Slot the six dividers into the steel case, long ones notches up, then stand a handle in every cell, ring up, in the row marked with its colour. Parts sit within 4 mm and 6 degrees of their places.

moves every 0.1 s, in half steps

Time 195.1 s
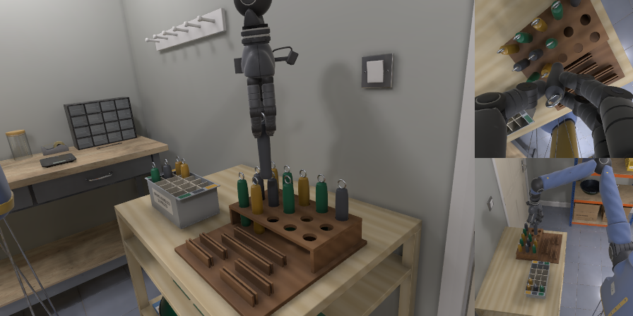C515 R510527419500600508498508400015t500480676i515516678m485518678e445420325

R439450552
R428476564499500501500
R422498569
R419510572499498501500
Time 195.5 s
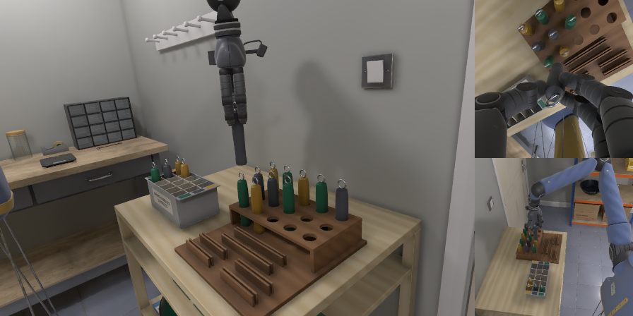C515 R495523433500600507499507400015t500480676i515516678m485518678e443412332

R421516571
R421520571m500485494
R421520571
R419520569
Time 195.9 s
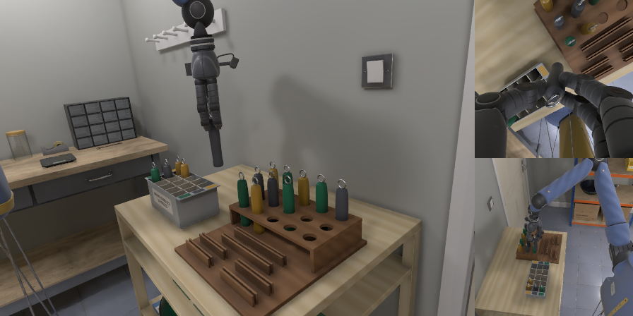C515 R478528449500600506499506400014t500480676i515516678m485518678e446408342

R419522569500500500500e531508549
R419522572e534510557
R422522572
R421520571501498501500
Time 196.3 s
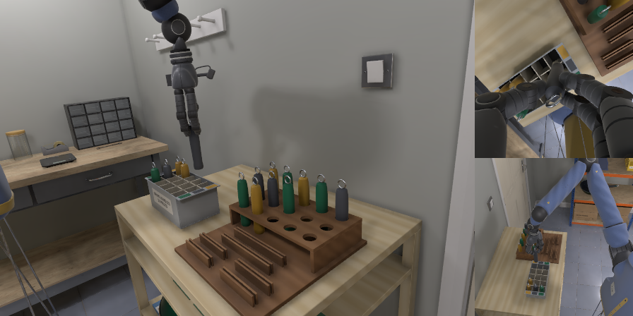C515 R462533464501600505499505400014t500480676i515516678m485518678e451405357

R418520571
R418522571
R423520568501500501500e518498579
R426520565e525514574
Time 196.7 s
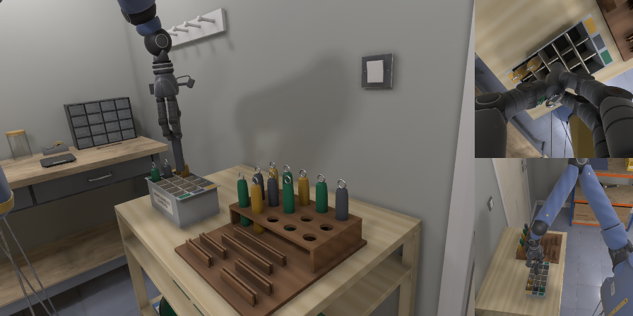C515 R445538479501600504500504400014t500480676i515516678m485518678e453400377

R444516552e531530552
R460510536e532538531
R478502517e523530511
R490498504501500501500
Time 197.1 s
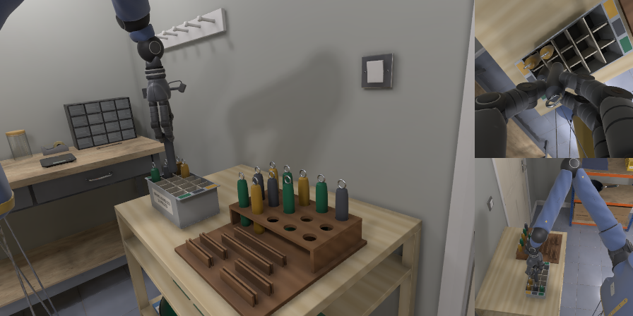C515 R439541486501600505500505400014t500480676i515516678m485518678e458405386

hold
hold
R497512500501498501500
R499528499504496501500
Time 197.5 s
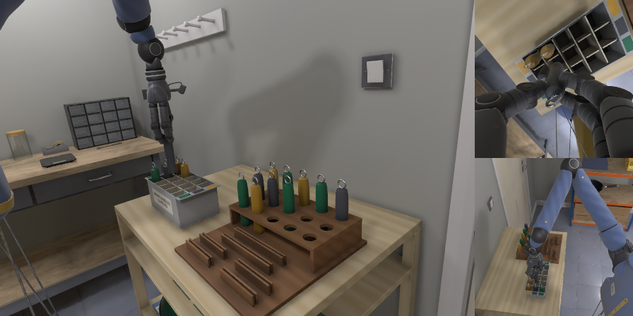C515 R438543486500600506501506400014t500480676i515516678m485518678e459406386

R500536497
R500538497
R497544500
R496552501
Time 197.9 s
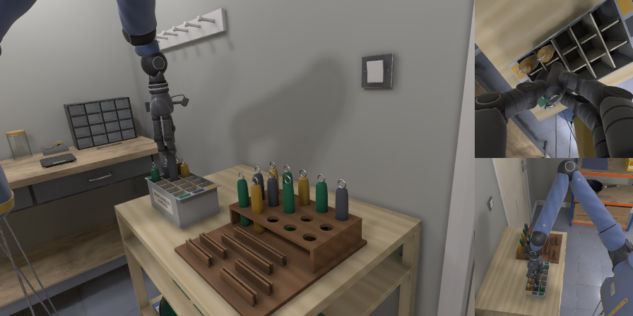C515 R439553486499600507502507400014t500480676i515516678m485518678e462411388

R496562501e527542524
R497566500e529548522
R499560499
R497548497
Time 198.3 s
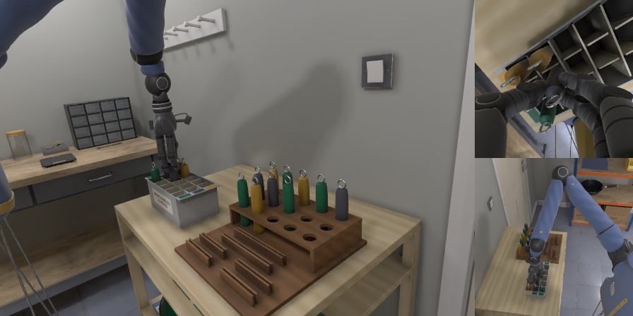C515 R439567486499600506502506400014t500480676i515516678m485518678e467418394

R496532499
R494522500t500511496i500492498m500488496
Rt500504499i500497500m500496499
R497500500t500499500i500501500m500501500
